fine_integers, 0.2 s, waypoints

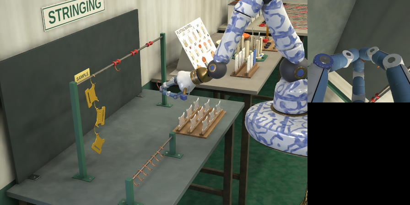R 536 186 236, 89 -3 -46, 46 -6 89, 0, tips 0 -8 146, 8 4 147, -7 3 147. Base. Camera -136 1674 855, 40 -83 -38, -91 -42 -4
53619,18591,23638,16138,14926,9424,0,0,-753,14604,756,388,14659,-699,341,14663,0,0,0

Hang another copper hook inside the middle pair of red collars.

56598,15381,26707,15215,14493,9951,0,0,-624,14541,374,223,14498,-415,263,14567,-15,0,-1
